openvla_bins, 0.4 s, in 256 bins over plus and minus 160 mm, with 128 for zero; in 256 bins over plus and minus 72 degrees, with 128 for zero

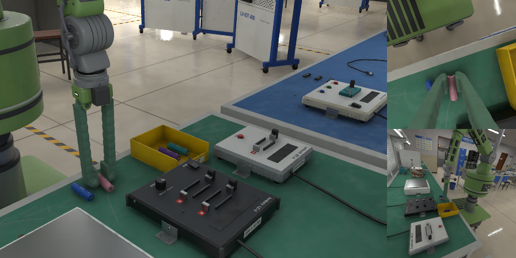R -214 103 916, -3 90 44, 77 -26 58, 16. Camera 519, 3 -90 -44

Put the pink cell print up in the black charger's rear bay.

131 88 108 131 127 131 24
